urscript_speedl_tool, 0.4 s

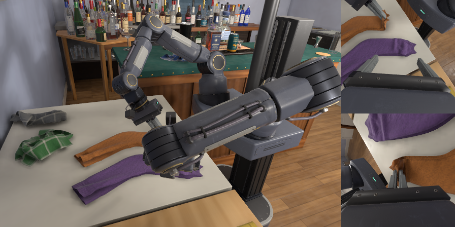R -18 472 693, 56 82 -7, -81 57 11, 4. L 26 421 467, 12 74 66, 98 0 -18, 110. Base. Camera 1301, 2 49 87, 100 -4 0

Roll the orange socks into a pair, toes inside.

speedl(in_tool([0.000, 0.041, -0.001, 0.44, 0.00, 0.00]), a=5) # right
rq_move(255) # right
speedl(in_tool([0.001, 0.000, 0.000, 0.00, 0.00, 0.00]), a=5) # left
rq_move(0) # left
set_base([0.000, 0.000, 0.000])
